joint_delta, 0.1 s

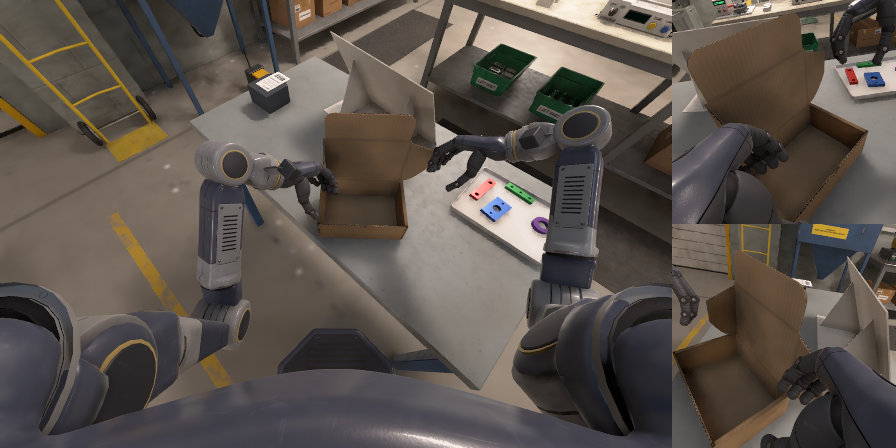R joints 56 45 -41 87 77 -95 -15, 482 -246 1003, -20 43 -88, 85 52 6, 46, tips 15 16 125, 21 78 125, 4 77 125, -12 78 122, -28 80 109. L joints 4 22 -12 112 37 -97 6, 427 28 983, -21 -40 -89, -88 47 0, 65, tips 15 -7 125, 21 -86 125, 4 -87 125, -12 -87 121, -28 -89 109. Torso joints 610. Base. Head 0 60. Camera 99 -1 1454, 49 0 -87, 0 -100 0

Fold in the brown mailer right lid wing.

R513515524461496503543501t500500500i500500500m500500500r500500500l500500500 L461581466473481479505501t500500500i500500500m500500500r500500500l500500500 B500500500
